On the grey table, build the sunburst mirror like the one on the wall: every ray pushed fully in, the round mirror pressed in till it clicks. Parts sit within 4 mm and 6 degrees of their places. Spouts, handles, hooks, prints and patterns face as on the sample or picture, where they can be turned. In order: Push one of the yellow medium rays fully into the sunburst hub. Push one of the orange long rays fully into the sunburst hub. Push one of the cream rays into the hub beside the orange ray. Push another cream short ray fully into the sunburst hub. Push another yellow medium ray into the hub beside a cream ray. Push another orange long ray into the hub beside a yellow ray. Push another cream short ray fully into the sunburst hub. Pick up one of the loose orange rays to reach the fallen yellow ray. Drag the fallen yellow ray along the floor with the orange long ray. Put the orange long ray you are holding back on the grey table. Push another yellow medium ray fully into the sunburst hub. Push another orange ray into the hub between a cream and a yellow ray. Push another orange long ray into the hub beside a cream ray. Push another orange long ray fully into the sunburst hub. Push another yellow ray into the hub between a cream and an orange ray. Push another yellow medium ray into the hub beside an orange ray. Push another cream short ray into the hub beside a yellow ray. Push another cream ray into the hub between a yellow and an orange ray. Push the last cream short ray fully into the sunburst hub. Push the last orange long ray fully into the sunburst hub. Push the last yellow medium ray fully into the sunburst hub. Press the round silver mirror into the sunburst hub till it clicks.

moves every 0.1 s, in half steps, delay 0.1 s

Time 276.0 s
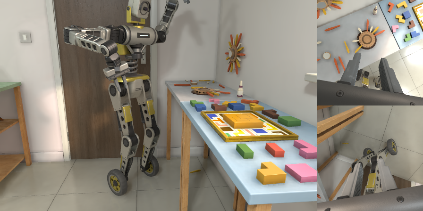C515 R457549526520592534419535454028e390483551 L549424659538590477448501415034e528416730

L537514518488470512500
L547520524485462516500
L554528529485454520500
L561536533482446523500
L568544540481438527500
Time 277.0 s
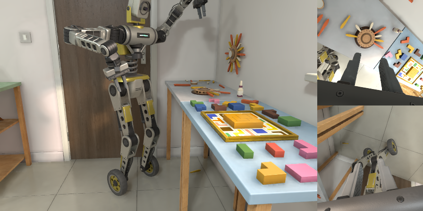C515 R457549526520592534419535454028e390483551 L581448678517596480553474419034e537429741

L557614558491412541500
L545626556497412542500
L534636552503410545500
L520642548506410546500
L509646544512414547500
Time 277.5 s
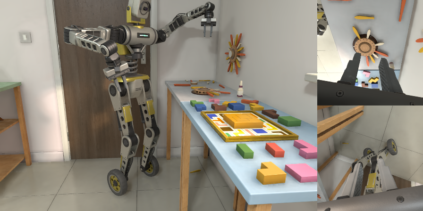C515 R457549526520592534419535454028e390483551 L593482693493598481599505489034e544444749

L493646539517418545500e520556512
L480646535523422544500e520564512
L467642529527426545500e517560509
L457636525529432543500e515556505
L448628520532438540500e514556502
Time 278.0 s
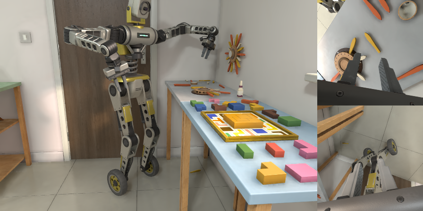C515 R457549526520592534419535454028e390483551 L589521703464592484569538561034e549460752

L442616517534444536500e512552500
L439604514537452535500e511548498
L435594511535458530500e511548498
L436584509534464528500
L442568506531470523500
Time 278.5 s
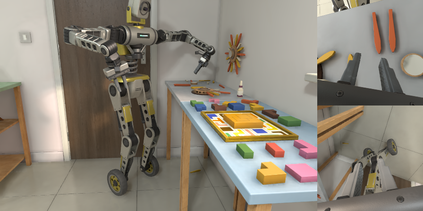C515 R457549526520592534419535454028e390483551 L572551707442581490520526594034e552474752

L446560507529474521500
L452548506526480516500
L461536506522484512500
L469526503517488509500
L479518503511494506500
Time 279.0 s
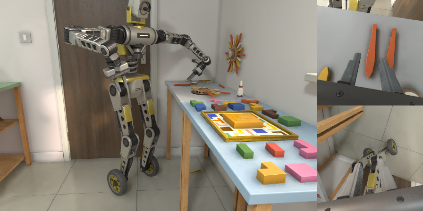C515 R457549526520592534419535454028e390483551 L559564708431572495497504600034e554483750

L489510502506498503500
hold
hold
L498516502500498502500
L498530502
